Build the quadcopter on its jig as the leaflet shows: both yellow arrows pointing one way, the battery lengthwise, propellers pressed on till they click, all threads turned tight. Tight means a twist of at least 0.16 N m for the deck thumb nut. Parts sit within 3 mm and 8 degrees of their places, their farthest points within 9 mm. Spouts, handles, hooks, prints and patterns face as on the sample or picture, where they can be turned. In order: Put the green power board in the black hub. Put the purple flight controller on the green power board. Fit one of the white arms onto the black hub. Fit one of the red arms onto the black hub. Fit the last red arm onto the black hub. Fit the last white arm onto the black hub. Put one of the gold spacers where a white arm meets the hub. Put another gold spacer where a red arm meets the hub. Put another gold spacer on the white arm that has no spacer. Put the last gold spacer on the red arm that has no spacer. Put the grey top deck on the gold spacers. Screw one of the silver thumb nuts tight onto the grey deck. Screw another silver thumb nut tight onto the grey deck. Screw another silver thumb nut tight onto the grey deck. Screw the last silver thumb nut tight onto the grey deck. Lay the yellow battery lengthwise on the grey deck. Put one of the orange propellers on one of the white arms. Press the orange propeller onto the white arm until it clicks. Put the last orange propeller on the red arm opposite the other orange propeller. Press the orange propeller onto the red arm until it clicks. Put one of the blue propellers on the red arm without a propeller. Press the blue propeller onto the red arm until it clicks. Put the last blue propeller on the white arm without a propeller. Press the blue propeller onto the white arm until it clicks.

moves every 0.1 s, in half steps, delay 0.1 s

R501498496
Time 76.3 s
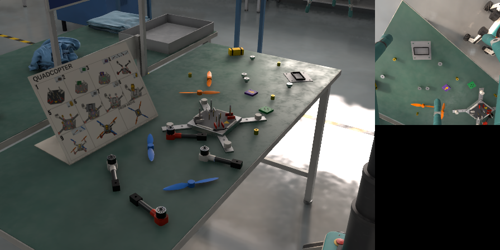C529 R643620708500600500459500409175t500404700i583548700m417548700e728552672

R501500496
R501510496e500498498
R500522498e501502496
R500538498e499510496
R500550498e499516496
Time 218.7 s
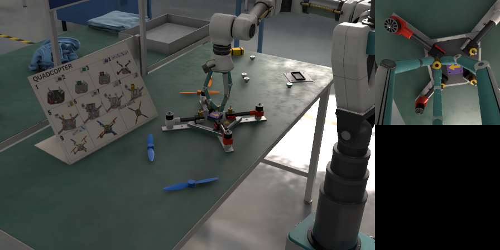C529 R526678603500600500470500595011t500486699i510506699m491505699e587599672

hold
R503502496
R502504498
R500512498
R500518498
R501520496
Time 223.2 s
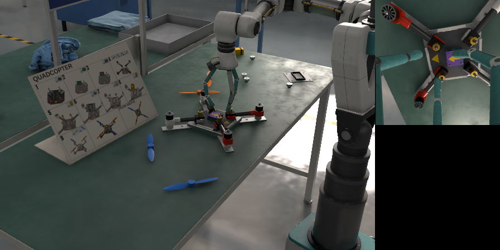C529 R531678610499600500470500595064t500462699i533519699m467520699e591599677

R605498626500506498500
R607498628500506498500
R608498628500506498500
R609498626500506498500e651498580
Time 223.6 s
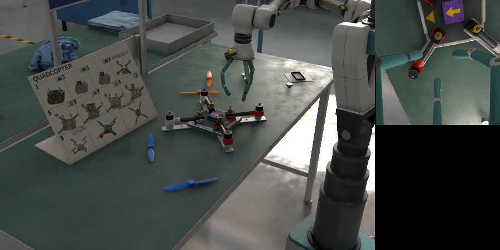C529 R548677631499600500473500596064t500462699i533519699m467520699e610598694

R607498626500506498500
R607498626500506498500
R607500628500506498500
R607500628502506498500
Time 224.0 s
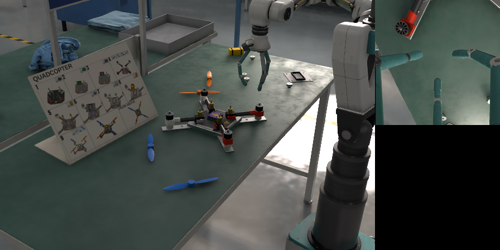C529 R566677652499600500477500597064t500462699i533519699m467520699e636598707

R607498628502506498500e673508521
R607496626502506498500e670508508
R607496626500506498500e666508495
R607498628500506498500e662510484
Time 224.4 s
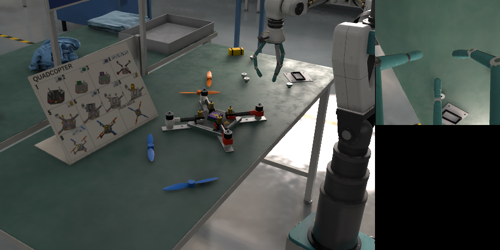C529 R583677674499600500480500598064t500462699i533519699m467520699e664600711

R607498628500506498500
R607498628502506498500
R607498628502506498500
R607500628502506500500
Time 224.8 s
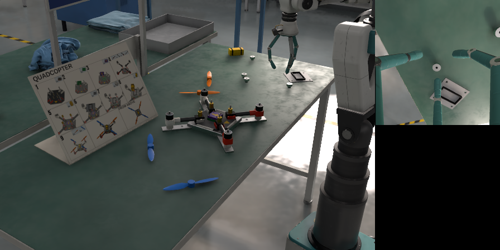C529 R601677696500600499483500599064t500462699i533519699m467520699e689602708

R605506626502506500500
R599526616502506498500
R585544601502506498500
R561546572
